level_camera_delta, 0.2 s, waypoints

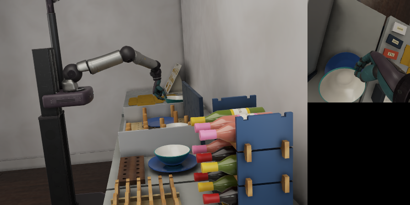R 42 416 2269, 65 74 -20, -70 68 22, 0, tips 15 38 124, 24 52 125, 6 53 125, -10 43 56, -22 41 51. Base. Camera 556, -2 19 98, 100 8 0

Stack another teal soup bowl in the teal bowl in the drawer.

R499445500500500499500t502522491i498492496m499490495r500500500l501499501 B500500500
